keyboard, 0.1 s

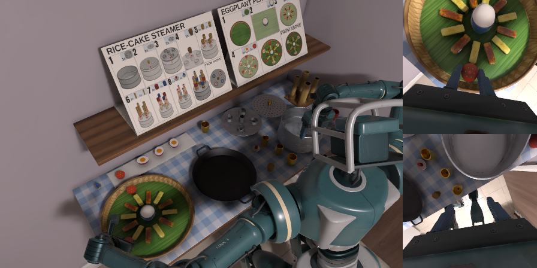R 454 903 829, 0 100 0, 95 0 32, 76. L -259 1044 433, 18 87 46, 93 0 -38, 36. Base. Camera 1090, 0 74 67, 100 0 0

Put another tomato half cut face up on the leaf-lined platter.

L> x2
